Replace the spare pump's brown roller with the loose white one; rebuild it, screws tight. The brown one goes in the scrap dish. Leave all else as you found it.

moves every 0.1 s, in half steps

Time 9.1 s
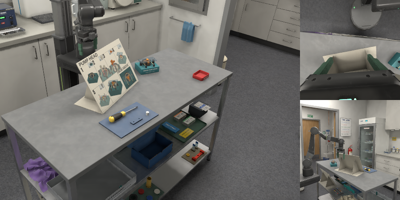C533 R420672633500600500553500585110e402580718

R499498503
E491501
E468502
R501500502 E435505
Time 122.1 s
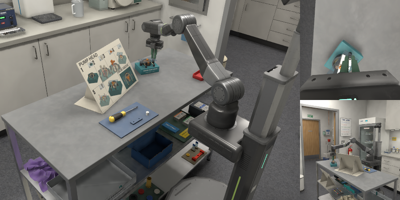C533 R519706697500600500594500465008e553617616

R500498497500430500506
hold
hold
R500498497500508500500
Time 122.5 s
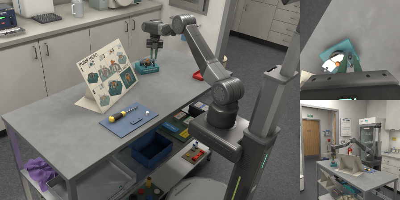C533 R519706697500600500600500506013e553617616

R501498499500548500500
R501498499500592500500
R503498497500614500500
R501498496500618500500
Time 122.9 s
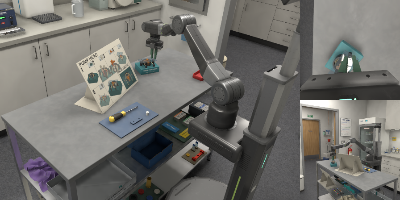C533 R519706697500600500588500452014e553617616

R500498497500618500500
R500498500500616500500
R501498499500616500500
R501498499500618500500
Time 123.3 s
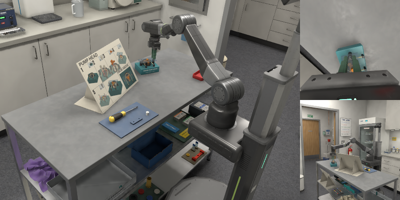C533 R519706697500600500530500405014e553617616

R500498497500618500500
R500498497500618500500
R500498497500618500500
R501498499500616500500
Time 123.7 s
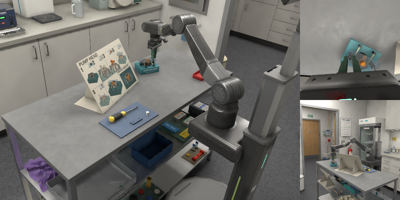C533 R519706697500600500446500416014e553617616

R501498499500616500500
R501498499500618500500
R500498497501618501500
R500498497501618501500
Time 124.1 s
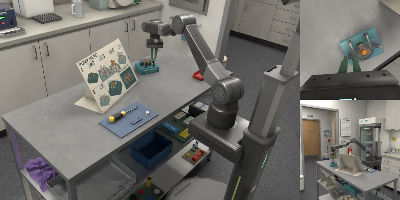C533 R519706697500600500400500498014e553617616

R500498497500616500500
R501498499499616501500
R501498499500618500500
R503498497500618500500
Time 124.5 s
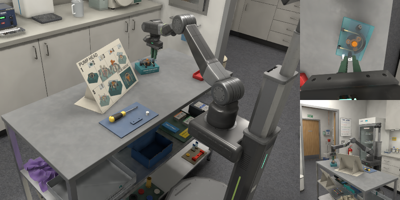C533 R519706697500600500426500568014e553617616

R500498497500616500500
R500498497500618500500
R500498497500618500500
R501498496500608500500
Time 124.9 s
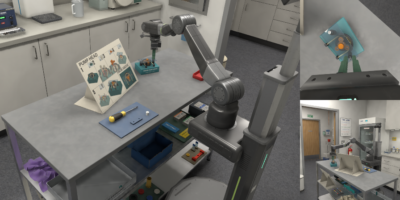C533 R519706697500600500516500599014e553617616

R501498499501568501500
R501498499501526501500
hold
R500498497
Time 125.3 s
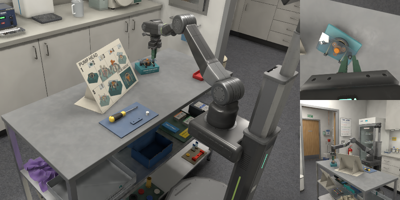C533 R519706697500600500545500589014e553617616

R500498497500500500486
hold
hold
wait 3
R500498497500490500500
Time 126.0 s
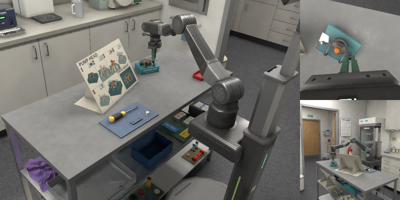C533 R519706697500600500545500589007e553617616

R500498497500450500500
R500498497500408500500
R500498497500388500500
R500498497500384500500
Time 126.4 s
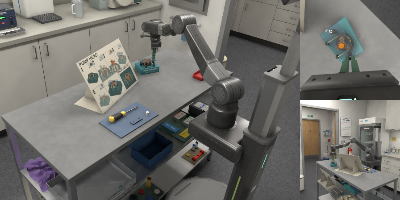C533 R519706697500600500490500599007e553617616

R500498497500382500500
R500498497500382500500
R500498497500384500500
R500498497500384500500
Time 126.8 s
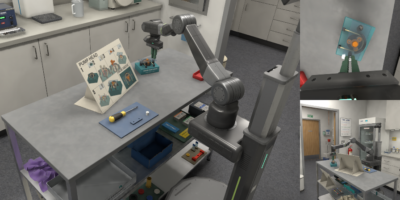C533 R519706697500600500417500556007e553617616

R500498497500382500500
R500498497500382500500
R500498497500382500500
R500498497501382501500
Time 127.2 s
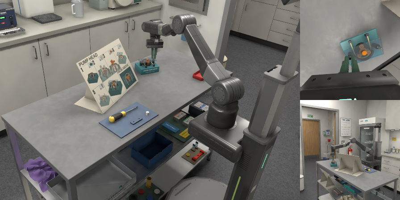C533 R519706697500600500404500473007e553617616

R500498497501384501500
R500498497500384500500
R500498497501382499500
R500498497501382499500
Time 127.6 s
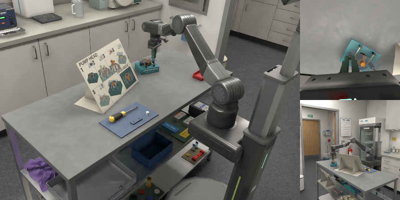C533 R519706697500600500459500409007e553617616

R500498497500382500500
R500498497500382500500
R500498497500384500500
R500498497500384500500
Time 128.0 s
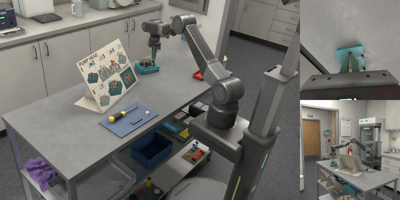C533 R519706697500600500544500410008e553617616

R500498497501382501500
R500498497501382501500
R500498497500382500500
R500498497500390500510
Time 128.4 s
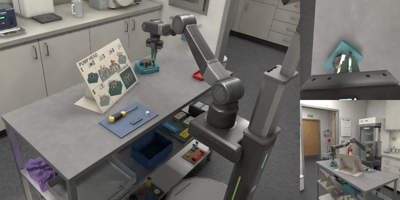C533 R519706697500600500597500476008e553617616

R500498497500432500506
R500498497500476500500
hold
R501498499501508501500
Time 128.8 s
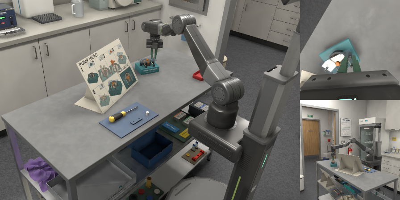C533 R518706697500600500600500507014e553617616

R501498499501548501500
R503498497500592500500
R501498499500614500500
R501498499500618500500
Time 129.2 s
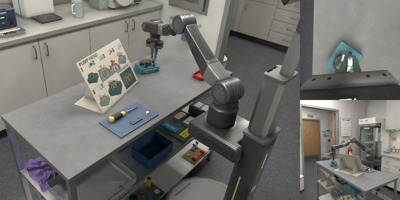C533 R519706697500600500588500452014e553617616

R500498497500618500500
R500498497500618500500
R500498497500616500500
R501498499500616500500
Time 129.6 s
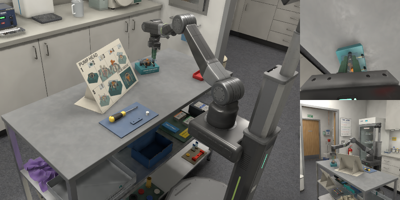C533 R519706697500600500519500402014e553617616

R501498499500618500500
R500498497500618500500
R500498497500618500500
R500498497500616500500
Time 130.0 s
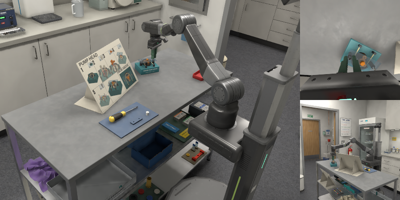C533 R519706697500600500437500422014e553617616

R501498499501616501500
R501500499501618501500
R501498499499618501500
R500498497499618501500
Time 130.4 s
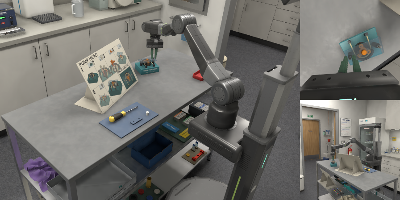C533 R519706697500600501401500487014e553617616

R500498497500618500500
R500498497500616500500
R501498499500616500500
R501498499500618500500
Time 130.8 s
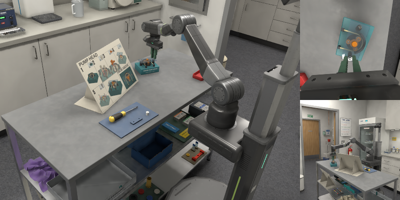C533 R519706697500600500434500575014e553617616

R501498496500618500500
R501498496500616500500
R500498497500616500500
R501498499500610500486
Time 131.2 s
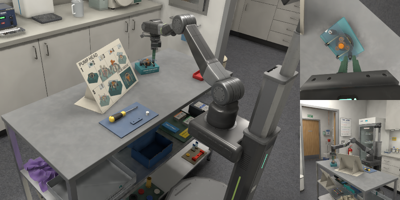C533 R519706697500600500515500599014e553617616

R501498499500570500500
hold
R500498497501504501500
hold
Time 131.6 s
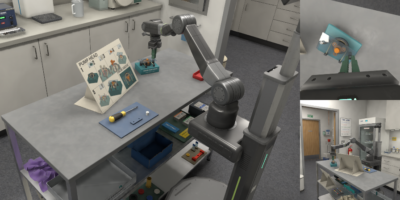C533 R519706697500600500545500589008e553617616

hold
R500498497500492500500
R500498497500450500500
R500498497500408500500
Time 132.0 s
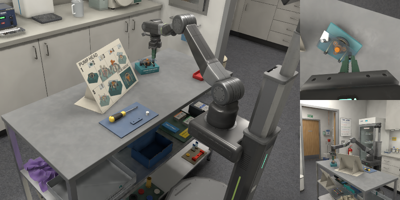C533 R519706697500600500531500595008e553617616

R500498497501388499500
R500498497501384499500
R500498497500382500500
R500498497500382500500
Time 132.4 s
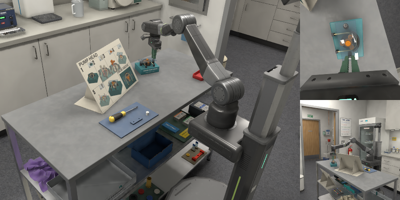C533 R519706697500600500449500586008e553617616

R500498497500382500500
R500498497500382500500
R500498497500382500500
R500498497500384500500
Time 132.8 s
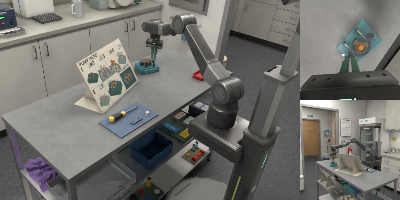C533 R519706697500600501401500516008e553616616

R500498497500384500500
R500498497500382500500
R500498497500382500500
R500498497501382499500
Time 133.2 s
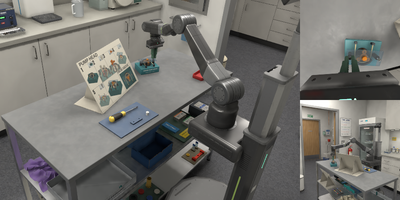C533 R519706697499600500424500434008e553617616

R500498497501384499500
R500498497500384500500
R500498497500382500500
R500498497500382500500
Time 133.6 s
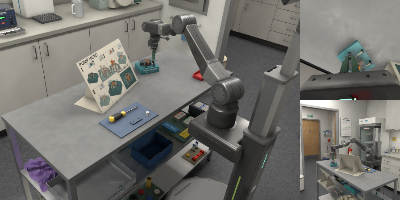C533 R519706697500600500502500400008e553617616

R500498497500382500500
R500498497501382501500
R501498499501384501500
R503498497500384500500
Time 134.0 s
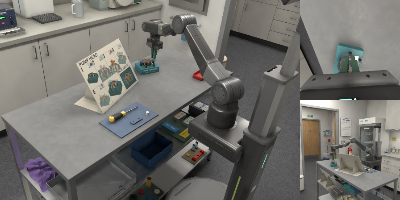C533 R519706697499600500578500437008e553617616

R501498499500382500500
R500498497500390500500
R500496497500432500500
R500494497501474501500
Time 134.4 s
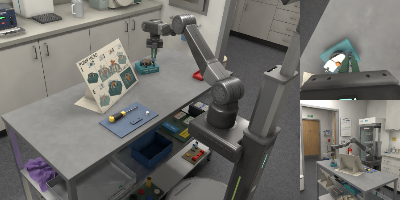C533 R519706697500600499600500504008e553617616

R501494499501496501500
hold
hold
R500500497
hold
